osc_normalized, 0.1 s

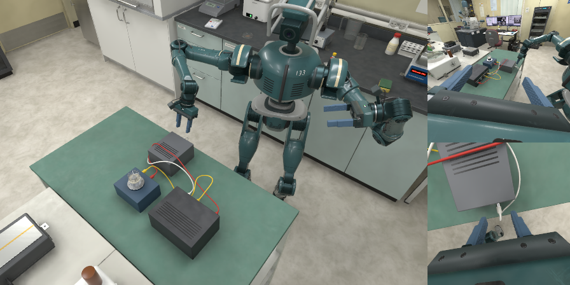R 334 -415 115, 25 -11 -96, -37 -93 1, 51. L 463 171 439, 12 -96 -23, -96 -6 -27, 110. Base. Camera 1301 16 1085, -67 -19 -71, -28 96 1

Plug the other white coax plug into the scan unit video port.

[-0.016, 0.009, 0.121, -0.022, 0.010, -0.001, -0.28, 0.000, 0.000, 0.000, 0.000, 0.000, 0.000, -1.00, 0.000, 0.000, 0.000]
